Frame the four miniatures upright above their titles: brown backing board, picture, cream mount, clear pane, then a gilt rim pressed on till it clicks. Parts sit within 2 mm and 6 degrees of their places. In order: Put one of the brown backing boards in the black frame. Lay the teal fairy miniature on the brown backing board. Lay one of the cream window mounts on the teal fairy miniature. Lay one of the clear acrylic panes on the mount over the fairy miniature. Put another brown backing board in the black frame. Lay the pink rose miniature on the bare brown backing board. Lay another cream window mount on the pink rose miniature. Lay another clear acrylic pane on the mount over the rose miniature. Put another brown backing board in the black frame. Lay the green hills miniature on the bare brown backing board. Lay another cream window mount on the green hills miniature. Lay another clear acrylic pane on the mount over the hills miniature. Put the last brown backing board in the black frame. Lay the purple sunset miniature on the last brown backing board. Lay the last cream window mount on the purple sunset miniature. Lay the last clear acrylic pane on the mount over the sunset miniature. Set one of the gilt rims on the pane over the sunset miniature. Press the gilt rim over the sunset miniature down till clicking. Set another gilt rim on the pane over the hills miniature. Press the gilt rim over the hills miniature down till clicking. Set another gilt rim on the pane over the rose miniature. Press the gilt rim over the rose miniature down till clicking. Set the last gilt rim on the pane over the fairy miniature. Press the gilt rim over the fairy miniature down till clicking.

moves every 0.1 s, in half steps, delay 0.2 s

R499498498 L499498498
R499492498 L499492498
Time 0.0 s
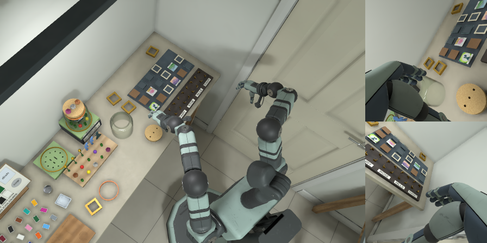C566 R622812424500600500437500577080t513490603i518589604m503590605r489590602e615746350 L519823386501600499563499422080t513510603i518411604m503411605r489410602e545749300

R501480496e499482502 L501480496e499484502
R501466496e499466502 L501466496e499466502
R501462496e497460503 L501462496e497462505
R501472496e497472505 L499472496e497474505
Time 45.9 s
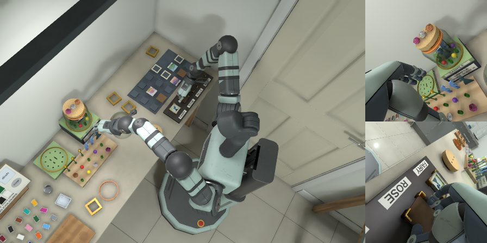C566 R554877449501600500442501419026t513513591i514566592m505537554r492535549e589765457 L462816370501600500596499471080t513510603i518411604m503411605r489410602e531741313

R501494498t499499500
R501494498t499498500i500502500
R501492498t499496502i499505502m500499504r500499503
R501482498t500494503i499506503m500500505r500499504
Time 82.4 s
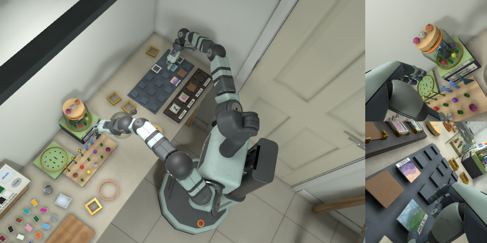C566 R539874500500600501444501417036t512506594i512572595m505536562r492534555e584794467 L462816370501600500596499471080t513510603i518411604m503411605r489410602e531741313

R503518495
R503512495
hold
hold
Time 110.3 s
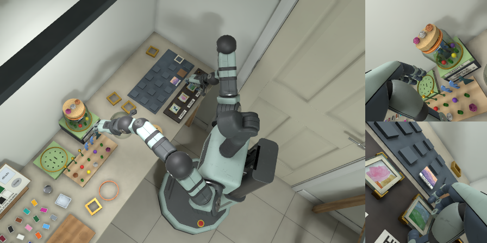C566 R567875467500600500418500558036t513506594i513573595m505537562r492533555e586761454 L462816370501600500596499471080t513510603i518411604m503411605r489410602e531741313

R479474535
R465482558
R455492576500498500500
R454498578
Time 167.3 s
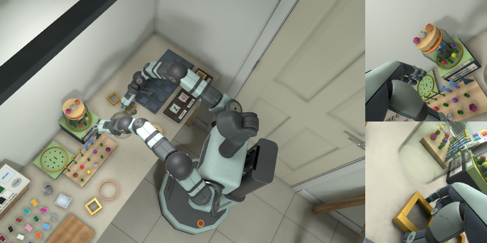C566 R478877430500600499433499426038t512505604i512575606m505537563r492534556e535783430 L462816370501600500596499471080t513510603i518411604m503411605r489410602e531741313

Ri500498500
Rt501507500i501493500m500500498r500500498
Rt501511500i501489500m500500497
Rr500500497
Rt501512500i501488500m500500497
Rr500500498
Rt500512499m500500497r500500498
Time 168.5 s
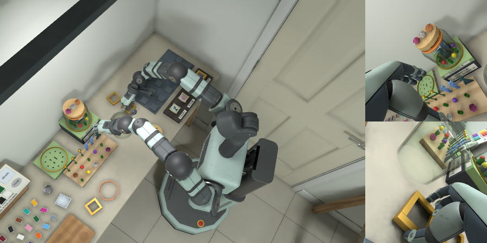C566 R478875430500600499433499426036t512507604i513574605m505537556r492534550e536781430 L461816370501600500596499471080t513510603i518411604m503411605r489410602e531741313

R549442517502498499500m500500498r500501498
R577466529502496499500
R597488538500496500500
R602498541500496500500t501512500m500501499r500501499
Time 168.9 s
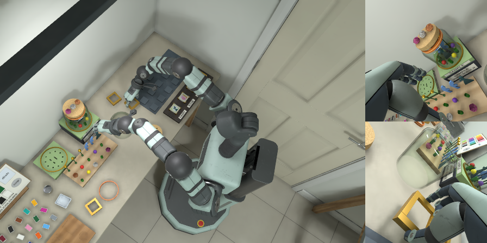C566 R488866434500600500434500425036t512507604i513574605m505537554r492535548e541771430 L462816370501600500596499471080t513510603i518411604m503411605r489410602e531741313

R602500541500496500500
R601498539499494498500
R603498539499494498500
R601498539500496500500
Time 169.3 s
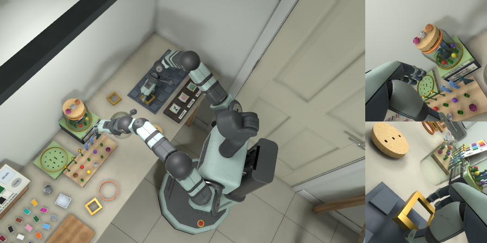C566 R509866443500600500436500423036t513507605i513574605m505538553r492536547e548766435 L462816370501600500596499471080t513510603i518411604m503411605r489410602e531742313

R601498539500496500500
R601498539500494500500
R601498539
R601498539499496498500
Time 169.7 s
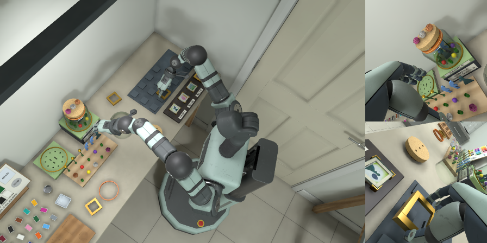C566 R531866452499600500439499421036t513507605i513574605m505538553r492536547e556764442 L462816370501600500596499471080t513510603i518411604m503411605r489410602e531742313

R601498539499496498500
R601498539502494499500
R597500538
R592502536500496500500e552512535
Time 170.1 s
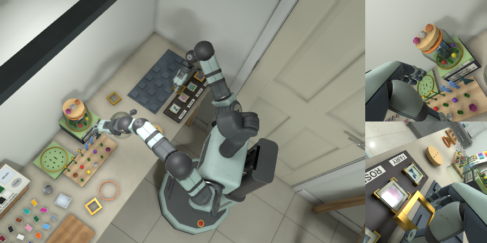C566 R552865461499600500441500419036t513507605i513574605m505538553r492536547e564765449 L462816370501600500596499471080t513510603i518411604m503411605r489410602e531742313

R570508525e546512530
R539518513499498498500e525516520
R516516504
R504508499
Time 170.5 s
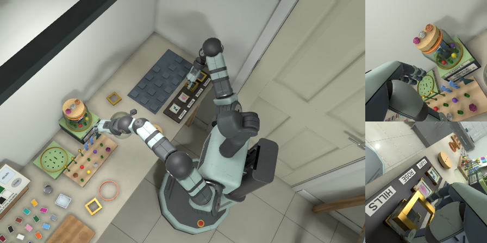C566 R567868467499600499443499418036t513507605i513574605m505538553r492536547e573768455 L462816370501600500596499471080t513510603i518411604m503411605r489410602e531742313

hold
hold
R501498498
R501500498
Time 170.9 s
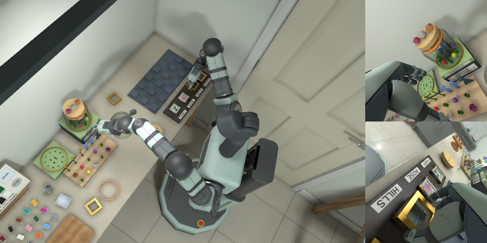C566 R567869467500600500443500418036t513507605i513574605m505538553r492536547e573769455 L461816370501600500596499471080t513510603i518411604m503411605r489410602e531742313

R501502496
R501504496502500501500
R501506496
R501508496
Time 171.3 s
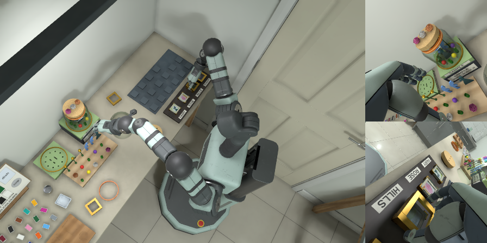C566 R567870467500600500443500418036t513507605i513574605m505538553r492536547e573769455 L462816370501600500596499471080t513510603i518411604m503411605r489410602e531742313

R501508498
R501508498
R501508498
R501506498
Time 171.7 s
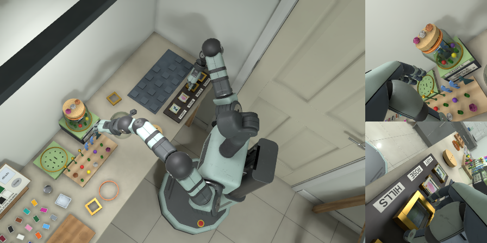C566 R567872467500600500443500418036t513507605i513574605m505538553r492536547e573771456 L462816370501600500596499471080t513510603i518411604m503411605r489410602e531742313

hold
R501500498
hold
Rt502512499i500488500
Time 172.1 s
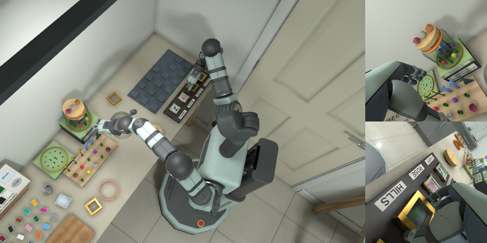C566 R567873467500600501443500418036t513507605i513574605m505538553r492536547e572772456 L462816370501600500596499471080t513510603i518411604m503411605r489410602e531742313

Rt501506500i500494500
Rt499500500i501500500
Rt499499500i501500500
Ri500501500
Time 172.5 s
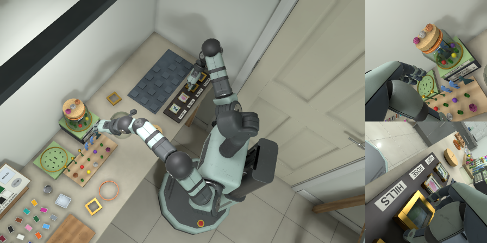C566 R567873467500600501443500418037t513506605i513575605m505538553r492536547e573772457 L462816370501600500596499471080t513510603i518411604m503411605r489410602e531742313

Rt500499500
Rt500499500i500501500
Rt500495500i500505500
Rt500494500m500499504r500499504
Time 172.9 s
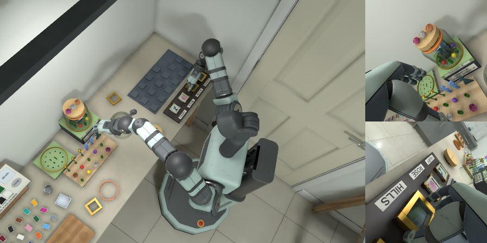C566 R567873467500600501443500418040t513505605i513576605m505538553r492536547e573772457 L462816370501600500596499471080t513510603i518411604m503411605r489410602e531742313

Rt500494500m500498506
Rm500499507r500500505
R501494498m500500505r500499505
R501486498m500501504
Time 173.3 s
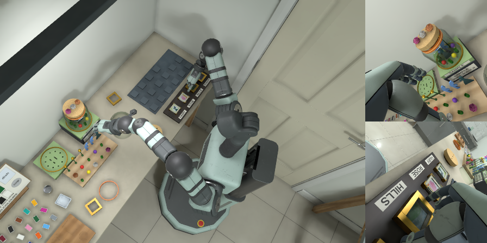C566 R567873467500600500443500418048t513498605i513581605m505536558r492535551e573772457 L462816370501600500596499471080t513510603i518411604m503411605r489410602e531742313

R501480498r500499503
R501480498
R501484498
hold
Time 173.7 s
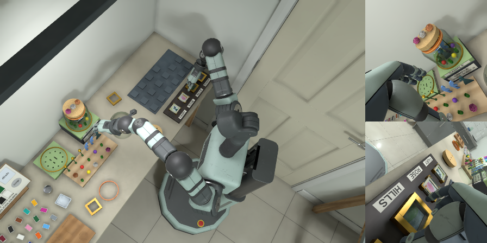C566 R567870467500600501443500418049t513497605i513581605m505537562r492534555e573769455 L462816370501600500596499471080t513510603i518411604m503411605r489410602e531742313

R501496498
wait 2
Rt500502500i500496500
Rt500506500i500493500
Rt500509500i500490500
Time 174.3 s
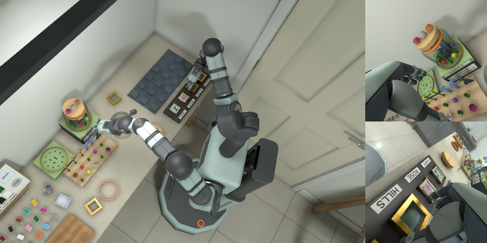C566 R567869467500600500443500418048t513498605i513580605m505537562r492534555e573769455 L462816370501600500596499471080t513510603i518411604m503411605r489410602e531742313

Rt500510500i500490500
Rt500509500i500495500
Rt500508500i500495500
Rt500502500i500494500
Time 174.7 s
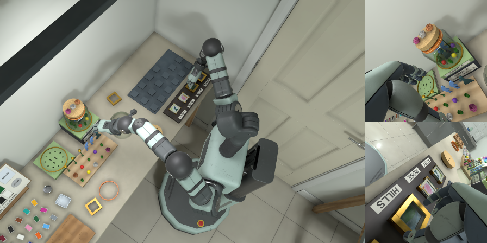C566 R567869467500600501443500418032t513509605i513569605m505537562r492534555e573769455 L462816370501600500596499471080t513510603i518411604m503411605r489410602e531742313

Rt501520496i502475495m500500498r500500498
Rt500499500i500499500m500499500r500500501
Rt500502499i500501500r500500501
Rt500493501i499512502m500500501r500500501
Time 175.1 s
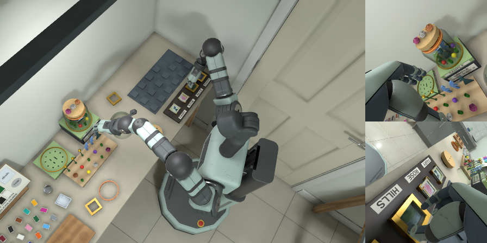C566 R567869467500600501443500418011t513521604i514553604m505537561r492534555e573769455 L462816370501600500596499471080t513510603i518411604m503411605r489410602e531742313

hold
hold
hold
Rt500499500
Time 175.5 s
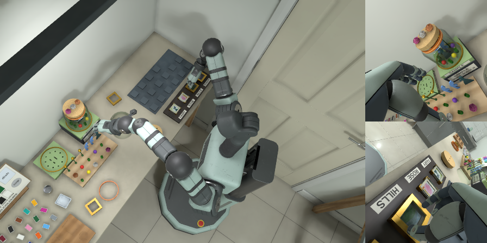C566 R567869467500600500443500418024t513514605i513565606m505537562r492534556e573769455 L462816370501600500596499471080t513510603i518411604m503411605r489410602e531742313

hold
R501500496
R498504494499500498500
R498510494
R501514496
R501516498
R502520499
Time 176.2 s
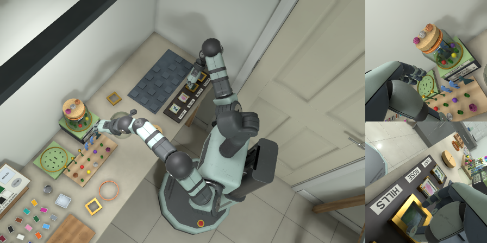C566 R567870466501600500443500418025t513513605i513565606m505537562r492534556e572770455 L462816370501600500596499471080t513510603i518411604m503411605r489410602e531742313

R502524499i500501500
R502528501t500502500
R502530501i500502500
Ri500503501
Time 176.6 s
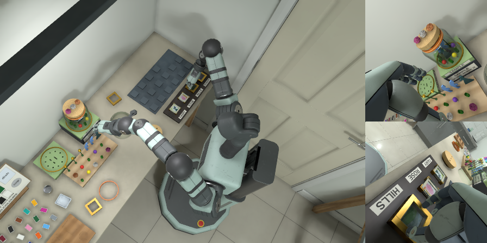C566 R566871466500600500444500417026t513511604i513563605m505537562r492534556e572770456 L462816369501600500596499471080t513510603i518411604m503411605r489410602e531742314

R505530503t500504500
R505530503498502501500i500501501
R505524503t500511499i500493500m500500499r500500498
R505512503t501517498i502487498m500500497
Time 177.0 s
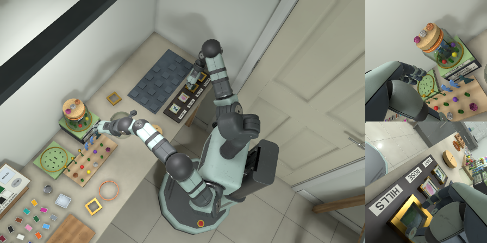C566 R566871466500600501444501417026t513511604i513563604m505537562r492534556e572771456 L462816369501600500596499471080t513510603i518411604m503411605r489410602e531742314

R503498503t501519497i502485497r500500497
R502482501t501514498i501489498m500500497
R503474497t500494501i499510502m500500502r500500502
R504480493t499487502i498515503
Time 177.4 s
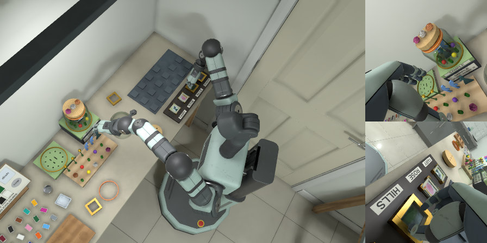C566 R566870467500600500443500418006t513525603i514551603m505537560r492534553e572769455 L461816370501600499596499471080t513510603i518411604m503411605r489410602e531742314

Ri499512502
R499498498
Rm500500501
hold
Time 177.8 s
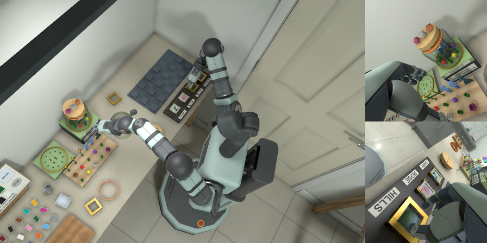C566 R567867466500600500443500418023t512515604i513564605m505537562r492534555e572768454 L462816370501600500596499471080t513510603i518411604m503411605r489410602e531742313

hold
hold
R494490495t500498500i500502500
R481484493t500494500i500506500
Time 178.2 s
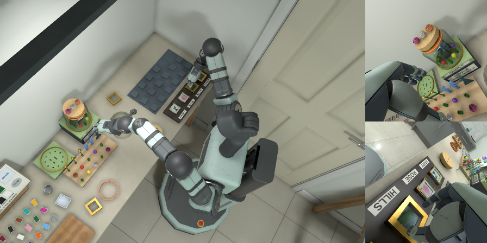C566 R567868466500600500443500418024t512514604i513565605m505537562r492534555e572768454 L462816370501600499596499471080t513510603i518411604m503411605r489410602e531742313

R454486486500502500500t500491500i500509500
R428494481500504500500t500489500i500510500
R408498477500506500500t500489500i500511500
R399498475500506500500i500507500
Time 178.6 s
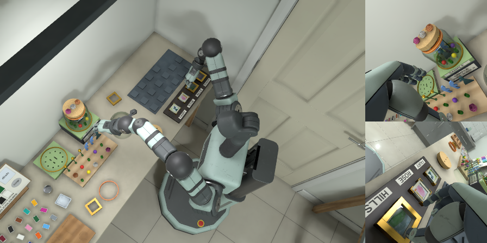C566 R560865465500600500442500418035t512507604i513572605m505537562r492534555e569765451 L462816370501600500596499471080t513510603i518411604m503411605r489410602e531742313

R397498474500506500500
R397498474
R397498474501506502500
R397498474501506502500
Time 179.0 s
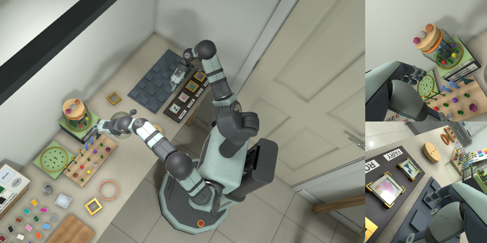C566 R538865460501600499439500421048t512498604i513581605m505537562r492534555e562765447 L461816370501600500596499471080t513510603i518411604m503411605r489410602e531742313

R397498474502506501500
R397498474502506499500
R397498474500506500500
R397498476501506502500
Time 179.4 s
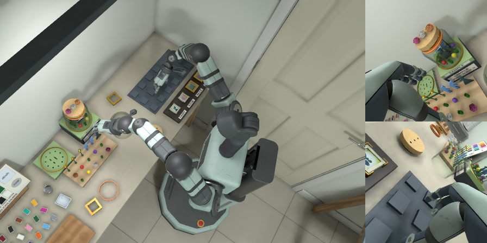C566 R515865455500600500436500423048t512498604i513581605m505537562r492534555e554768443 L462816370501600500596499471080t513510603i518411604m503411605r489410602e531742313

R397498476501506502500
R398498473501506502500
R398498473
R397498476501504502500
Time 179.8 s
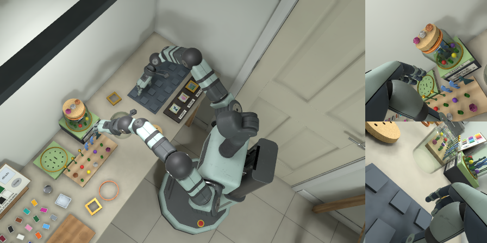C566 R493865450501600500433500426048t512498604i513581605m505537562r492534555e547775441 L462816370501600500596499471080t513510603i518411604m503411605r489410602e531742313

R397500476501506502500
R399502475501506502500
R408510477501506502500
R426520482
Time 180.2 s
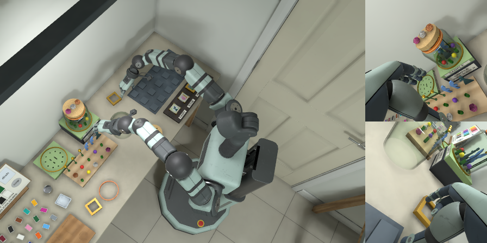C566 R471865445500600500430500428048t512498604i513581605m505537562r492534555e540789439 L461816370501600500596499471080t513510603i518411604m503411605r489410602e531741313

R459526489
R488524495501502502500
R501512498
R503502497
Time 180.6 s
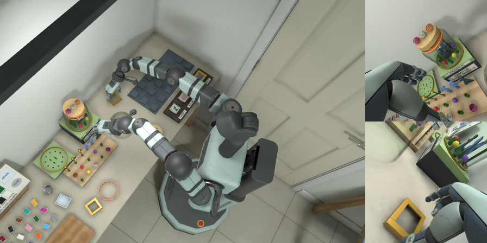C566 R457870442500600500429500430048t512498604i513581605m505537562r492534555e536806437 L461816370501600500596499471080t513510603i518411604m503411605r489410602e531741313

hold
hold
hold
hold
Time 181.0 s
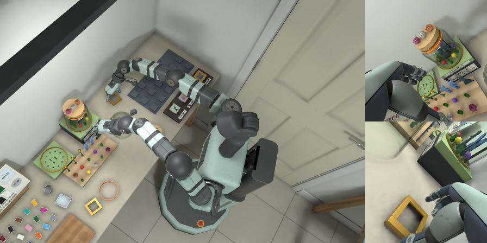C566 R457872443500600500428500430048t512498604i513581605m505537562r492534555e536807437 L462816370501600500596499471080t513510603i518411604m503411605r489410602e531741313

R507496496
hold
R507496494
hold
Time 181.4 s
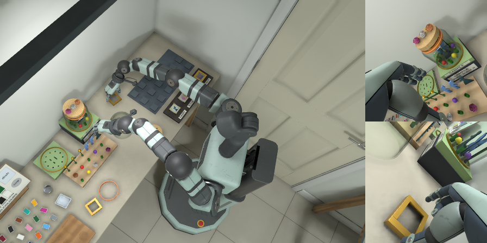C566 R457872443500600500428500430048t512498604i513581605m505537562r492534555e536806437 L462816370501600500596499471080t513510603i518411604m503411605r489410602e531741313

hold
hold
R503508497
R504520499502500499500
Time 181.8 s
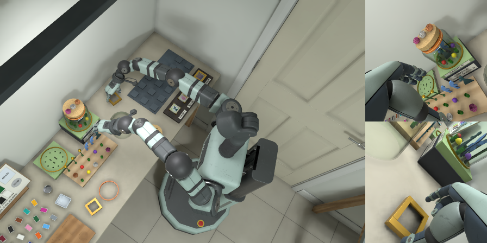C566 R457872442500600500428500430048t512498604i513581605m505537562r492534555e536805437 L462816370501600500596499471080t513510603i518411604m503411605r489410602e531741313

R505526496
R503522497
R505512496
R505502496
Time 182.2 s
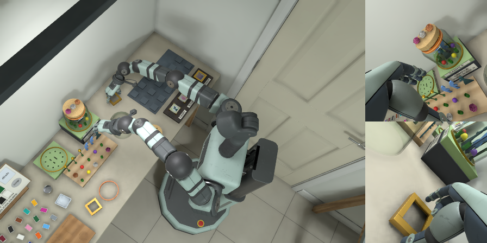C566 R457877443500600500428500430048t512498604i513581605m505537562r492534555e536810436 L461816370501600500596499471080t513510603i518411604m503411605r489410602e531741313

hold
hold
Rt500503500i500499500
Rt500506500i500496500
Ri500496500
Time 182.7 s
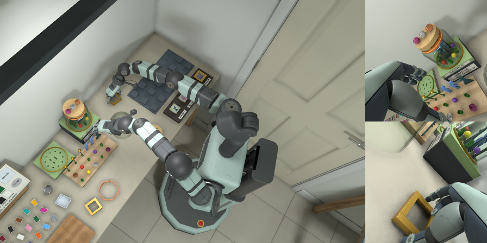C566 R457877443500600500428500430048t512498604i513581606m505537562r492534555e536811436 L462816370501600500596499471080t513510603i518411604m503411605r489410602e531741313

Rt500506500i500496500
Rt500505500i500496500
Rt500505500i500496500
Rt501500500i500500499
Rt500504500i500496500m500500499r500500499
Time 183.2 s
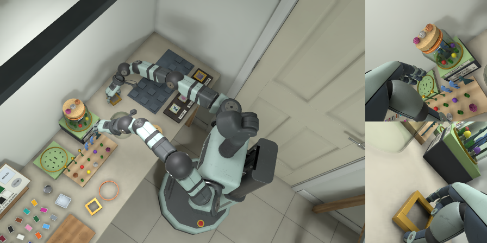C566 R457877443500600500428500430038t512505604i513575605m505537562r492534555e536811436 L462816370501600500596499471080t513510603i518411604m503411605r489410602e531741313

Rt501509500i501491500m500500497r500500497
Rt500512500i500488501
Rm500500497
Rt500513499i500487500m500500497r500500498
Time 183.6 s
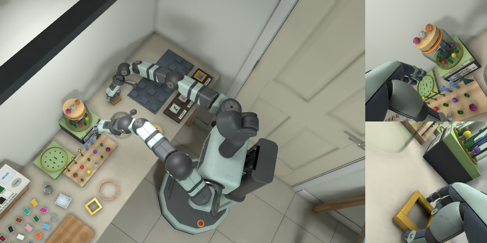C566 R457877443500600500428500430036t513506604i513574605m505537561r492534554e536811436 L462816370501600500596499471080t513510603i518411604m503411605r489410602e531741313

Rr500500498
Ri501487499m500500497r500500498
Rr500500498
R505496494
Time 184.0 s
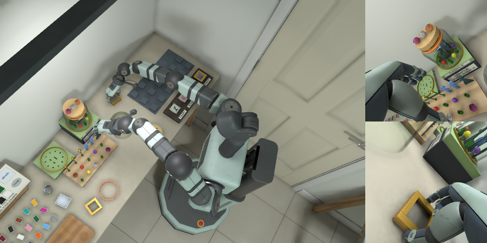C566 R457877443500600500428500430036t512507604i512574605m505537556r492534551e536811436 L462816370501600500596499471080t513510603i518411604m503411605r489410602e531741313

R503484495m500500498r500500498
R505468494
R518448497500498500500
R539436497m500501498r500501499
R571452500500496500500
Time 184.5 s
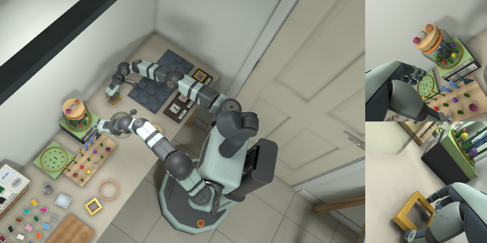C566 R458873442500600500429500430036t512507604i512574605m506537554r492534549e536804437 L461816370501600499596499471080t513510603i518411604m503411605r489410602e531741313

R601476502500494500500
R614494504499492498500
R616498504499494498500r500501499
R614500504499494498500
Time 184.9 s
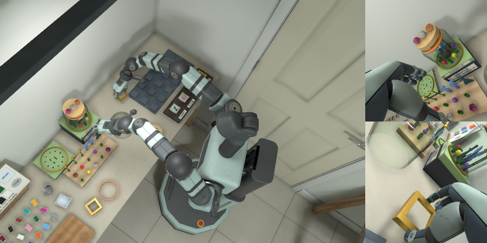C566 R474865444499600501431500428036t512507604i512574605m506538553r492535548e541780437 L462816370501600500596499471080t513510603i518411604m503411605r489410602e531741313

R613500502499492498500e519456492
R611500503499492498500
R611498503499492498500
R612498505499494498500
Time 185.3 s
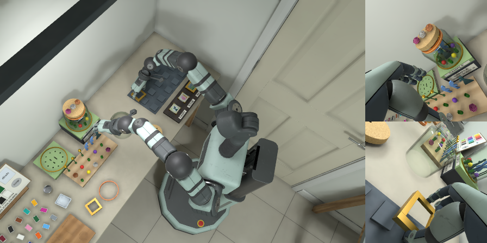C566 R497865445500600500434500425036t512507604i512574605m506538552r492536547e546769436 L462816370501600499596499471080t513510603i518411604m503411605r489410602e531741313

R612498505500494500500
R612498505500492500500
R612498505499492498500
R610498505499492498500
